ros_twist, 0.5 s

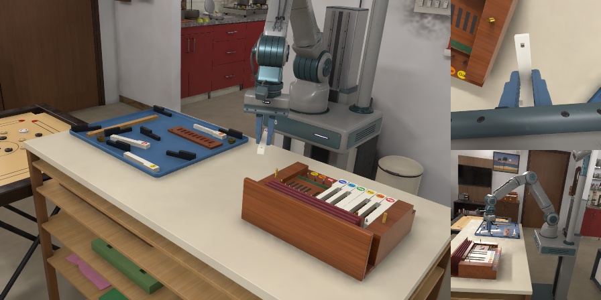R 559 174 152, 1 0 -100, 50 -86 1, 16. Base. Camera 1388 765 551, -69 -60 -39, -67 74 4

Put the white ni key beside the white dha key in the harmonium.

twist: {linear: {x: 0.024, y: 0.268, z: 0.001}, angular: {x: 0.00, y: 0.01, z: -0.82}}
gripper: {position: 0.000}
cmd_vel: {linear: {x: 0.000, y: 0.000}, angular: {z: 0.000}}
